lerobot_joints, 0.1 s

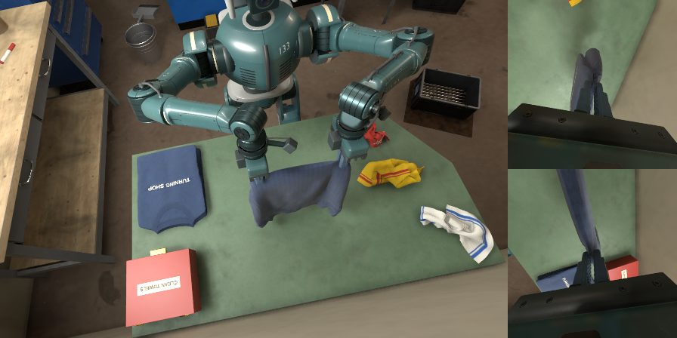R joints 119 24 -92 80 -76 97 -34, 519 -102 1195, 21 0 -98, 98 -1 21, 7. L joints 118 27 -92 80 103 -99 -36, 521 126 1195, 21 1 -98, 98 0 21, 7. Torso joints 405. Base. Camera 767 -110 1843, -39 0 -92, 19 98 -8
{"right_j1.pos": 118.7, "right_j2.pos": 24.0, "right_j3.pos": -92.4, "right_j4.pos": 79.5, "right_j5.pos": -75.9, "right_j6.pos": 97.1, "right_j7.pos": -33.5, "right_grip.pos": 6, "left_j1.pos": 118.0, "left_j2.pos": 27.1, "left_j3.pos": -91.5, "left_j4.pos": 80.4, "left_j5.pos": 102.9, "left_j6.pos": -98.5, "left_j7.pos": -36.0, "left_grip.pos": 7, "t1.pos": 405.5, "forward.pos": 0.0, "left.pos": 0.0, "turn_left.pos": 0.0}

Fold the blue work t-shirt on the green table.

{"right_j1.pos": 117.9, "right_j2.pos": 24.4, "right_j3.pos": -92.8, "right_j4.pos": 80.7, "right_j5.pos": -76.5, "right_j6.pos": 96.2, "right_j7.pos": -32.9, "right_grip.pos": 6, "left_j1.pos": 117.3, "left_j2.pos": 27.5, "left_j3.pos": -92.0, "left_j4.pos": 81.6, "left_j5.pos": 102.4, "left_j6.pos": -97.6, "left_j7.pos": -35.4, "left_grip.pos": 6, "t1.pos": 427.2, "forward.pos": 0.0, "left.pos": 0.0, "turn_left.pos": 0.0}
